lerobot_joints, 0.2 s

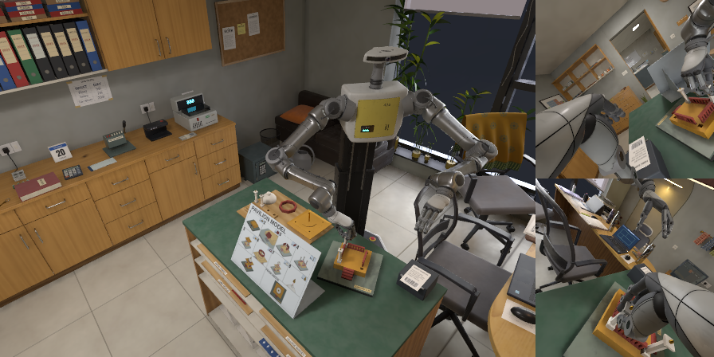R joints 27 56 -37 106 78 -53 -27, 595 -265 108, 3 7 -100, 46 88 8, 3, tips 18 47 131, 26 67 134, 5 66 131, -11 43 71. L joints 49 44 -61 105 32 -32 36, 697 29 232, 28 -31 -91, -62 67 -42, 104, tips 9 10 133, 25 -112 135, 6 -113 135, -11 -113 131. Torso joints 913. Base. Camera 1665 -641 1183, -83 3 -56, 7 100 -5
{"right_j1.pos": 26.6, "right_j2.pos": 56.1, "right_j3.pos": -37.2, "right_j4.pos": 106.2, "right_j5.pos": 77.8, "right_j6.pos": -52.8, "right_j7.pos": -26.9, "right_grip.pos": 3, "right_thumb_x.pos": 18.2, "right_thumb_y.pos": 46.9, "right_thumb_z.pos": 130.8, "right_index_x.pos": 26.2, "right_index_y.pos": 67.1, "right_index_z.pos": 133.9, "right_middle_x.pos": 5.5, "right_middle_y.pos": 65.7, "right_middle_z.pos": 131.2, "right_ring_x.pos": -10.7, "right_ring_y.pos": 43.1, "right_ring_z.pos": 71.0, "left_j1.pos": 49.1, "left_j2.pos": 43.6, "left_j3.pos": -61.4, "left_j4.pos": 104.8, "left_j5.pos": 32.2, "left_j6.pos": -32.3, "left_j7.pos": 35.9, "left_grip.pos": 100, "left_thumb_x.pos": 8.8, "left_thumb_y.pos": 10.0, "left_thumb_z.pos": 133.1, "left_index_x.pos": 24.9, "left_index_y.pos": -112.4, "left_index_z.pos": 134.9, "left_middle_x.pos": 6.5, "left_middle_y.pos": -112.6, "left_middle_z.pos": 135.3, "left_ring_x.pos": -11.4, "left_ring_y.pos": -113.2, "left_ring_z.pos": 131.3, "t1.pos": 913.3, "forward.pos": 0.0, "left.pos": 0.0, "turn_left.pos": 0.0}

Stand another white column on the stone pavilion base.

{"right_j1.pos": 26.5, "right_j2.pos": 55.7, "right_j3.pos": -37.4, "right_j4.pos": 105.7, "right_j5.pos": 77.6, "right_j6.pos": -52.5, "right_j7.pos": -27.2, "right_grip.pos": 0, "right_thumb_x.pos": 20.2, "right_thumb_y.pos": 55.7, "right_thumb_z.pos": 127.1, "right_index_x.pos": 25.0, "right_index_y.pos": 61.3, "right_index_z.pos": 132.0, "right_middle_x.pos": 6.0, "right_middle_y.pos": 62.2, "right_middle_z.pos": 129.1, "right_ring_x.pos": -10.7, "right_ring_y.pos": 42.7, "right_ring_z.pos": 71.4, "left_j1.pos": 49.1, "left_j2.pos": 43.6, "left_j3.pos": -61.4, "left_j4.pos": 104.7, "left_j5.pos": 32.2, "left_j6.pos": -32.2, "left_j7.pos": 35.9, "left_grip.pos": 100, "left_thumb_x.pos": 8.8, "left_thumb_y.pos": 9.9, "left_thumb_z.pos": 133.1, "left_index_x.pos": 24.9, "left_index_y.pos": -112.5, "left_index_z.pos": 134.8, "left_middle_x.pos": 6.5, "left_middle_y.pos": -112.5, "left_middle_z.pos": 135.3, "left_ring_x.pos": -11.4, "left_ring_y.pos": -113.2, "left_ring_z.pos": 131.3, "t1.pos": 913.3, "forward.pos": -0.1, "left.pos": 0.0, "turn_left.pos": 0.0}
